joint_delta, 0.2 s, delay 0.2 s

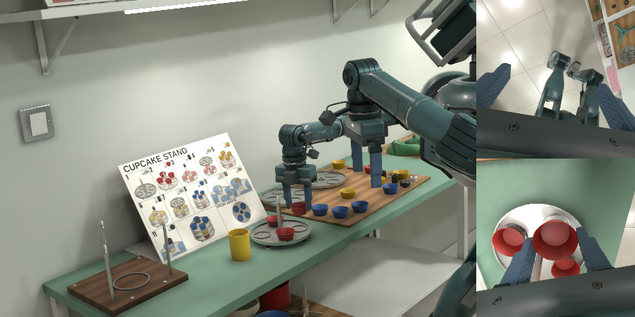R joints 72 34 -74 93 -104 98 -9, 489 -155 86, -1 -1 -100, -91 42 0, 53. L joints 126 68 -93 126 -61 106 -104, 311 268 302, 0 0 -100, 26 -97 0, 110. Torso joints 385. Base. Camera 366 1520 689, 16 -95 -26, -98 -14 -10

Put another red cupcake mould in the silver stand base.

R489483492480486483498493 L500501500500500500499500 B500500500
